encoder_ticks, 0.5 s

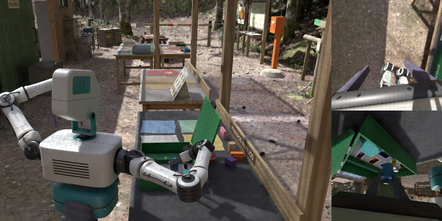R joints 85 125 -79 123 -37 67 -65, 304 -363 141, 45 66 -60, -82 57 0, 37. L joints 150 50 -119 101 -51 103 -105, 380 270 258, 0 0 -100, 50 -87 0, 128. Torso joints 232. Base. Camera -1057 -645 903, 92 22 -33, 24 -97 1
3016,3471,1148,3450,1623,2811,1310,37,3754,2612,695,3192,1464,3221,859,128,232,0,0,2048

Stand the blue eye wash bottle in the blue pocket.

2962,3304,1195,3487,1550,2675,1443,35,3754,2613,695,3192,1465,3221,859,128,232,0,0,2048
